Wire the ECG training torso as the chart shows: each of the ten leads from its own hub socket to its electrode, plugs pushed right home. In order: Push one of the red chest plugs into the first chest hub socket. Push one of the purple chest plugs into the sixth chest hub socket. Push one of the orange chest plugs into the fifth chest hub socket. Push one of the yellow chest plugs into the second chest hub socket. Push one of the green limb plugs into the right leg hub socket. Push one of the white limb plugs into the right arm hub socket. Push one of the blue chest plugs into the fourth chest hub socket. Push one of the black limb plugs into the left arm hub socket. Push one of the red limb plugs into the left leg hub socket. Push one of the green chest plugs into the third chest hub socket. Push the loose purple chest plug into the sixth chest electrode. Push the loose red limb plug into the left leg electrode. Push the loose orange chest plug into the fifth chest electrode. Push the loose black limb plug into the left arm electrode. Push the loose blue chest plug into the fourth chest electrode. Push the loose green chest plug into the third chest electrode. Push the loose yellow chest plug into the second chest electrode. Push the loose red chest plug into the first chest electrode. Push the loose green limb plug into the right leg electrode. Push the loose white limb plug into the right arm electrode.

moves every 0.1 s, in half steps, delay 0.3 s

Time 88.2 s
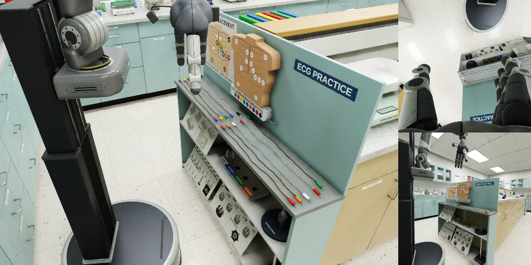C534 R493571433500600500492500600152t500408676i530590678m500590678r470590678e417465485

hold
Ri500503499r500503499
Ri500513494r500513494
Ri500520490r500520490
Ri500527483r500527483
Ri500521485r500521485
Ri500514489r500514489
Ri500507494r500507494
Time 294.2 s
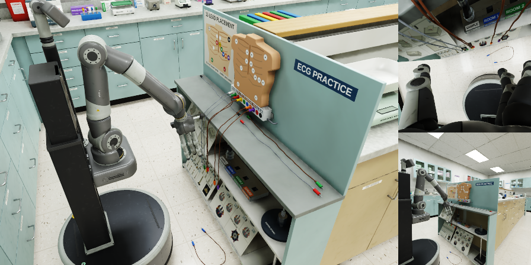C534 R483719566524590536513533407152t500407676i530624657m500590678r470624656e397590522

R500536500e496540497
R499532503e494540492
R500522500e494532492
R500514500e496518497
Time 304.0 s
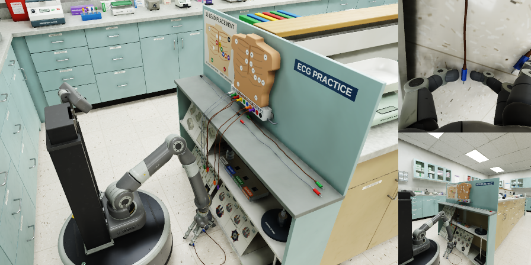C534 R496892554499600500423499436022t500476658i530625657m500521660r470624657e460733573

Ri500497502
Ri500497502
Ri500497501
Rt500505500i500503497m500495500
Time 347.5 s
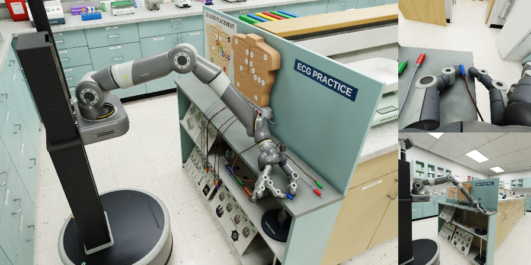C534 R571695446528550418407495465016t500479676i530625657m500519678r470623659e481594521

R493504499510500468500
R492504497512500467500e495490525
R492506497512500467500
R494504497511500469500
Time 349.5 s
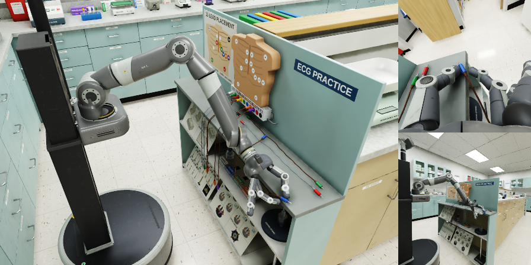C534 R567697443553545428416542465017t500479676i530625657m500519678r470623659e479590529

Rt500505500m500496500r500502498
hold
Rt500499500m500495500
Rt500501500m500499500
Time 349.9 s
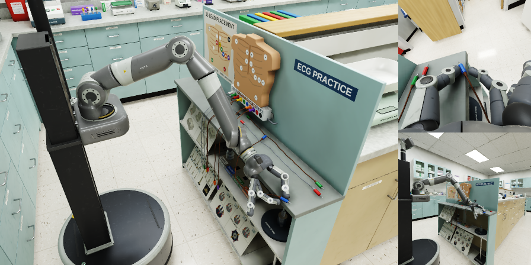C534 R567697443553545428416542465015t500479676i530625657m500518678r470623659e479590529

Rt500511495i500497503m500484493r500501499
Rt500523490i500493506m500470484r500497502
Rt500529485i500493506m500462476r500493505
Ri500492506m500463478r500492506
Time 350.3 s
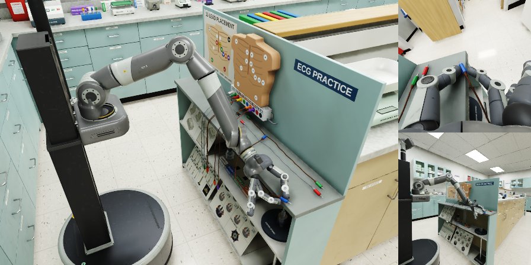C534 R567697443553545428416542465012t500480676i530625657m500515678r470622659e479590529

Ri500492506r500495504
Ri500492506r500498501
Ri500492505
Ri500492505
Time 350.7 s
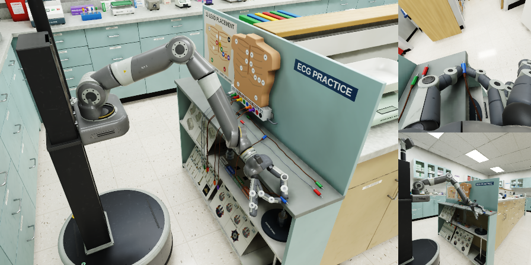C534 R567697443553545428416542465005t500484675i530616664m500512676r470610669e479590529

Ri500492505r500503498
Ri500492505r500504497
hold
hold
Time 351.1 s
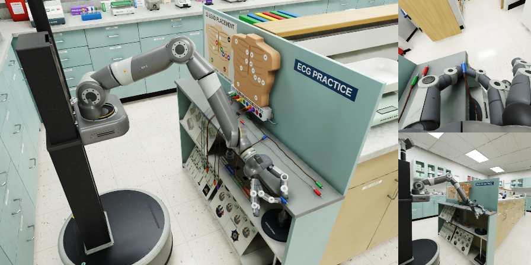C534 R567697443553545428416542465005t500484675i530606671m500512676r470604673e479590529

hold
hold
hold
hold
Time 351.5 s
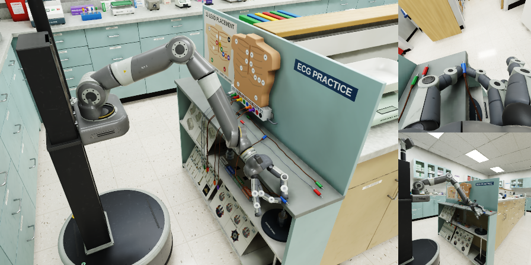C534 R567697443553545428416542465005t500484675i530599675m500512676r470602674e479590529

hold
hold
hold
hold
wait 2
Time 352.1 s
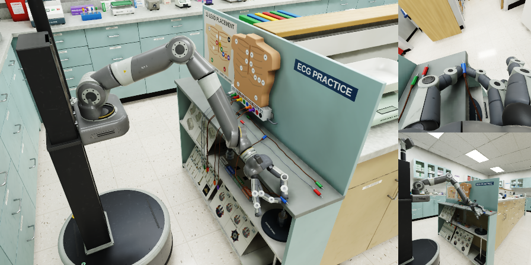C534 R567697443553545428416542465005t500484675i530599675m500512676r470602674e479590529

hold
hold
hold
hold
hold
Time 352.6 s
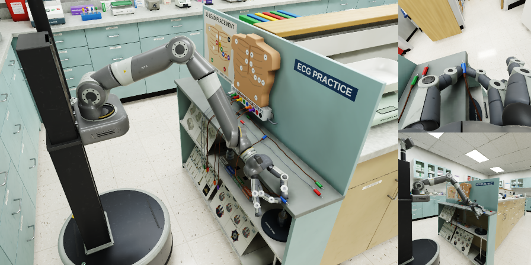C534 R567697443553545428416542465005t500484675i530599675m500512676r470602674e479590529

hold
hold
hold
hold
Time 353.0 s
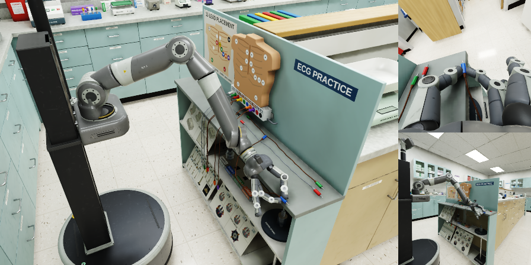C534 R567697443553545428416542465005t500484675i530599675m500512676r470602674e479590529

hold
R500480504
R499456512496498502500
R500426521495498503500
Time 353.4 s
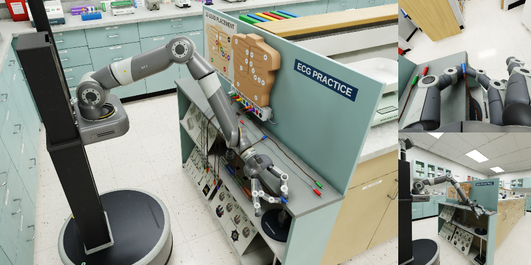C534 R567697443553545428416542465005t500484675i530599675m500512676r470602674e479590529

R501408524494498505500
R501398529492496506500
R501394529491496505500
R501394529491498505500
